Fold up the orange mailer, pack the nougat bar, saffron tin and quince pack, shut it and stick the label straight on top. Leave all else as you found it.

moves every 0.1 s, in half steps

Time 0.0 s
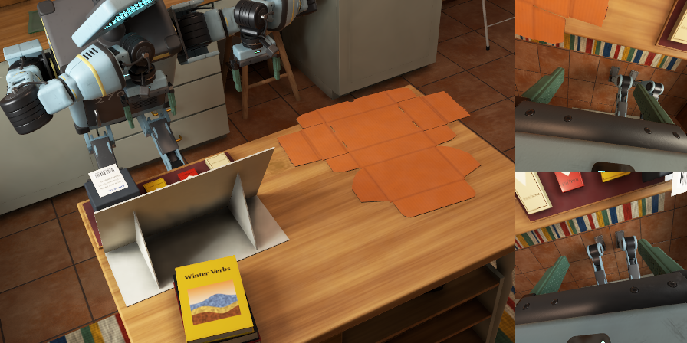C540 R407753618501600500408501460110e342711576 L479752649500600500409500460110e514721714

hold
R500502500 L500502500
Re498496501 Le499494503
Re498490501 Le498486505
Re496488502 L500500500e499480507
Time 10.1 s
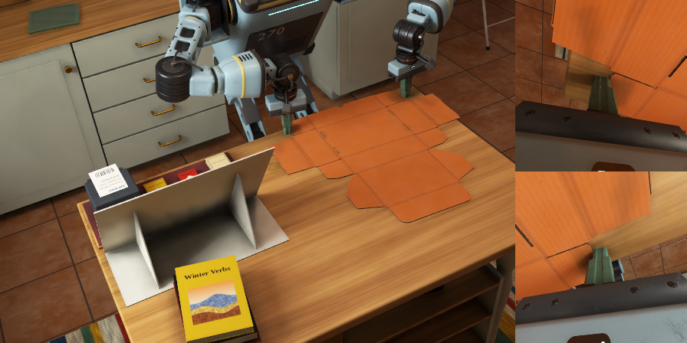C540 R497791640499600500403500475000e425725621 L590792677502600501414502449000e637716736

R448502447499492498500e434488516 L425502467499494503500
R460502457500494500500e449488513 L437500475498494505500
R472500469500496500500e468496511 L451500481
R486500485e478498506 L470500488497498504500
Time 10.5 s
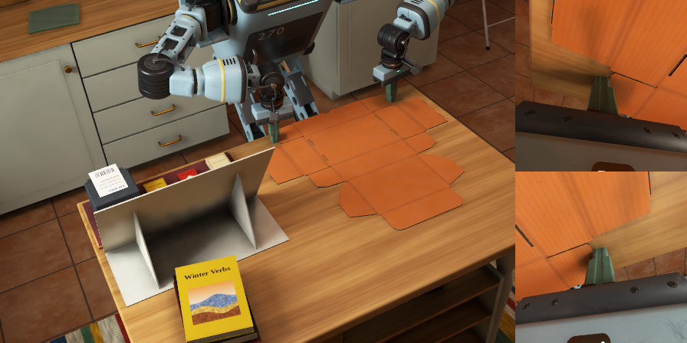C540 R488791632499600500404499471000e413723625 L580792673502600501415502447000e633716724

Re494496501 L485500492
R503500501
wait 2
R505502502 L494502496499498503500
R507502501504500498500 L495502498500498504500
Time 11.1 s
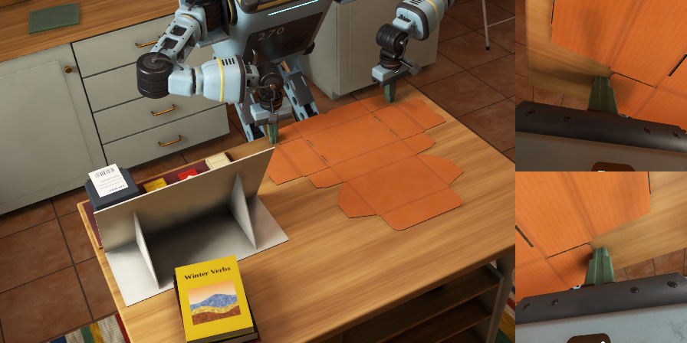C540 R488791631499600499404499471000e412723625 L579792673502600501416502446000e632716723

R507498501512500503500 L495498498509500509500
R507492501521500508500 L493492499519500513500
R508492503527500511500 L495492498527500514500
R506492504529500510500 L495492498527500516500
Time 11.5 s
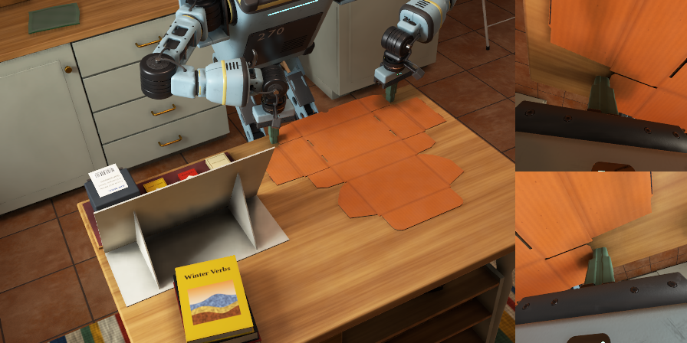C540 R488790631492599513404496471000e415723624 L579791673495599514416504446000e631717721

R506492504532500511500 L492492497528500518500
R506492504531498510500 L492492497528500518500
R509492505524492504500 L492492497521508517500
R509490505519484498500 L491490495510516515500
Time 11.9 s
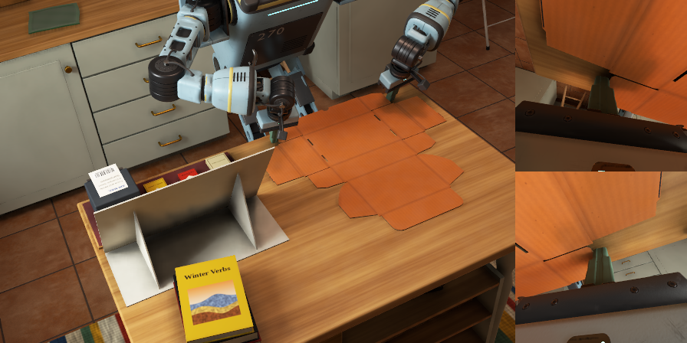C540 R488789631484593532406495467000e421725622 L579790673486593534414505449000e629719716

R510486506514476491500 L489488496501524515500
R510486506510474489500 L489488496496526515500
R511490504505482491500 L491490495496516511500
R508496503502494495500
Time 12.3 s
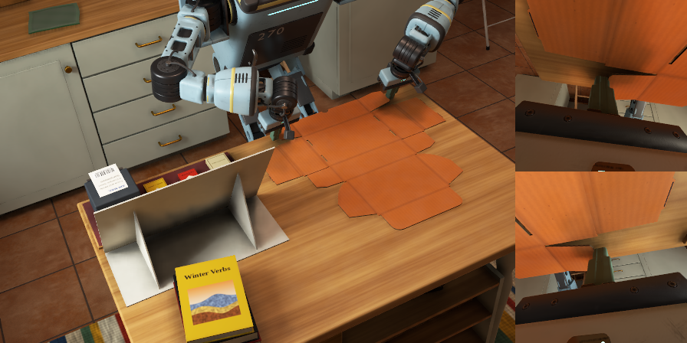C540 R488787631482592535412501452000e422725622 L579788673484592536407499463000e628719716

hold
hold
R514482507498500496500e505486497 L486482493496500500500
R523464511493500494500e507476497 L478466491490500498500e498474496
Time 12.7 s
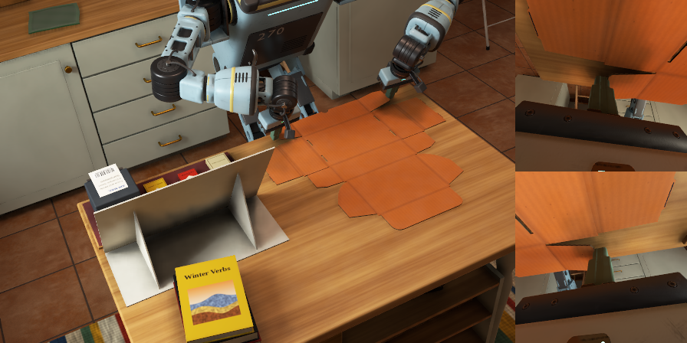C540 R489786632483592534412501452000e422724622 L578787672485592535407499463000e628719715

R535456517483500488500e505472497 L468458484482502495500
R543460520477500484500 L462462480473500491500
R550470521472502482500 L455470475468496489500
R552480522470506483500 L452480474467494487500
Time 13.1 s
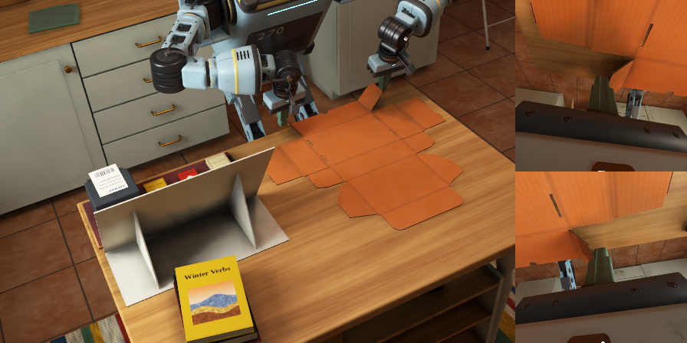C540 R496777635491598517412500453000e424718621 L571778669492598518407500463000e627711714

R552484522474508483500 L450486475471492490500
R551488524481508483500 L449488476474492497500
R553500523492506479500 L448500474479494508500
R553512523503502474500 L448514474483496519500e496518491
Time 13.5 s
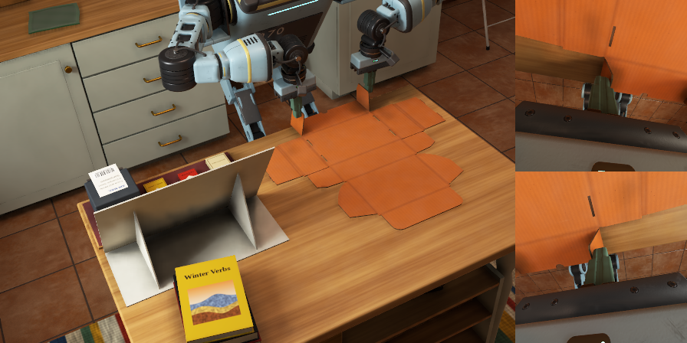C540 R508775640505600504410506458000e430717620 L560776663494600499409494458000e624710710

R548526522511502473500e496528502 L451526477485500525500e504528500
R543536520512500474500 L457534480488500526500e507540506
R532544516510500475500 L468542484488500526500e507544510
R523546511509500478500 L479544488490500520500
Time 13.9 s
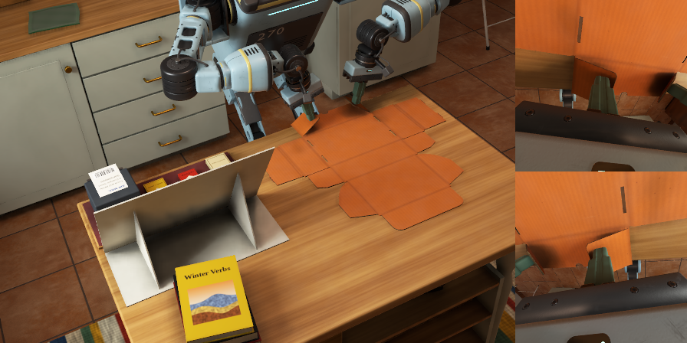C540 R518782644524596511413527459000e429725621 L550784659476596489413473459000e625717710

R512538506507500486500 L488538493493500514500
R505530502504500494500 L494530496497500508500
R501518502 L500518500
R500504500 L501502502
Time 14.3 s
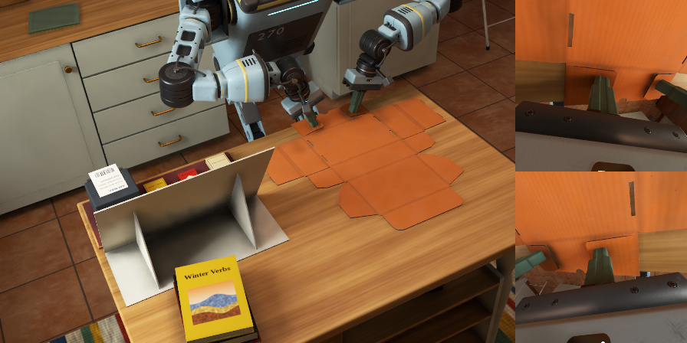C540 R519788645531594514415534460000e426730622 L548789658469594485415466460000e626723712

R500482500502500499500 L501482502500500500500
R498458496 L504458500
R496440482499500503500 L516438492501500497500
R493440461498500505500 L533438482502500495500
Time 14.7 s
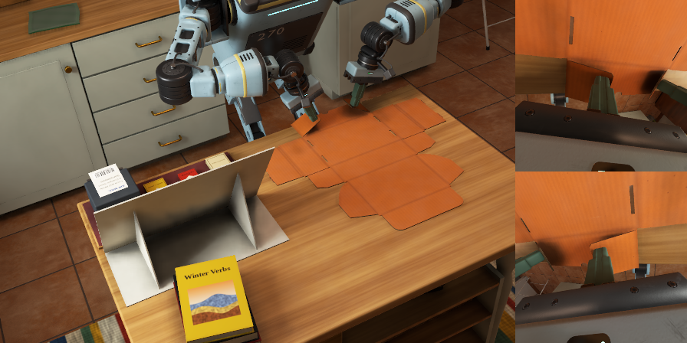C540 R519780643531594514415534460000e426726621 L550781657470594486415466460000e627719713

R490462432497500508500e495468498 L559464465504500494500e501472506
R488490408496500511500e497478499 L581492451506500490500e501484502
R487506398494500512500e504490498 L589504445506500488500e496494495
R486508396493498512500e510494498 L587508445506502488500e494498492
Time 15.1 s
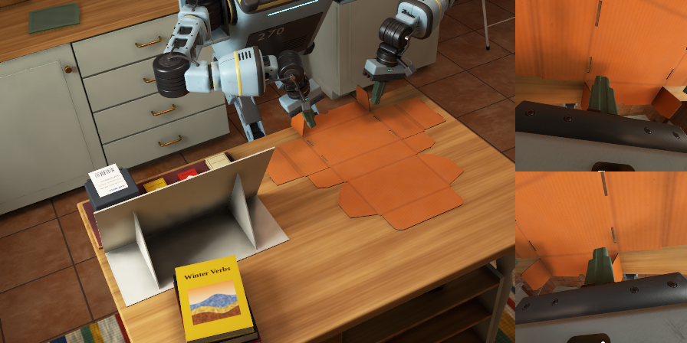C540 R516776625524596511412527460000e425721621 L566777647476596489413474459000e627715713

R484510397493496512500e518494496 L588510447507504486500e487498482
R483514399492494515500 L589512449506506484500e484496476
R481518399490490516500 L591516450505510482500
R479520399488488517500 L592520452507512481500
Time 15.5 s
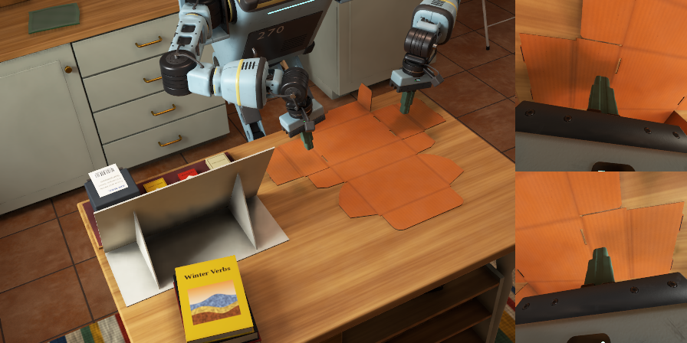C540 R512778602513599507413515454000e431720620 L586779636487599494408486463000e624714709

R476526403489488519500 L589526454507512481500
R479526410490488516500 L580526458505512482500
R487534440492492511500 L555536472505508487500
R493542470496496506500 L526542485503504492500
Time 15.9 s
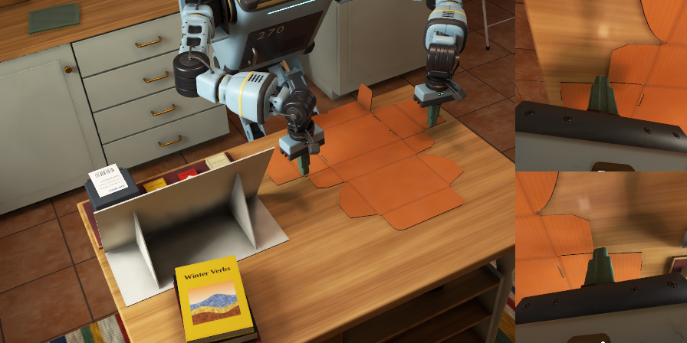C540 R508785584501600501416502446000e438721620 L603786628498600500405498470000e619718702

R498542490 L508540494
R501534497498500501500 L502532499
R502520499 L500520500
hold
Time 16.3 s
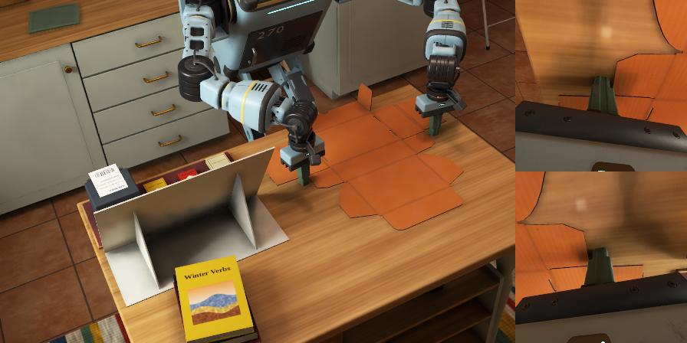C540 R507791583500600500416500446000e440725620 L604792627500600500404500471000e617721701

hold
R508506503 L496504495
R515504504 L490504494
R520504506500498500500 L486502493
